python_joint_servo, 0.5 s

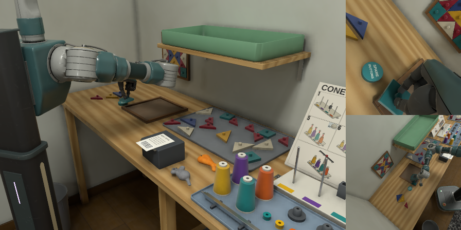R joints 71 36 -82 110 37 -90 86, 564 -68 73, 1 1 -100, 97 -25 1, 2, tips 15 34 125, 17 57 126, 6 45 62, -10 42 56, -22 42 51. Torso joints 653. Base. Camera -732 -727 558, 88 28 -39, 29 -96 -3
arm.servo_j([1.241, 0.626, -1.426, 1.916, 0.641, -1.562, 1.504])
arm.gripper.move(0.002)
arm.move_thumb(0.015, 0.034, 0.125)
arm.move_index(0.017, 0.057, 0.126)
arm.move_middle(0.006, 0.045, 0.062)
arm.move_ring(-0.010, 0.042, 0.056)
arm.move_little(-0.022, 0.042, 0.051)
torso.move(0.653)
base.move(0.000, 0.000, 0.000)

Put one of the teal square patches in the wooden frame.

arm.servo_j([1.223, 0.655, -1.421, 1.905, 0.627, -1.647, 1.618])
arm.gripper.move(0.000)
arm.move_thumb(0.016, 0.045, 0.122)
arm.move_index(0.017, 0.048, 0.122)
arm.move_ring(-0.011, 0.042, 0.056)
arm.move_little(-0.021, 0.041, 0.051)
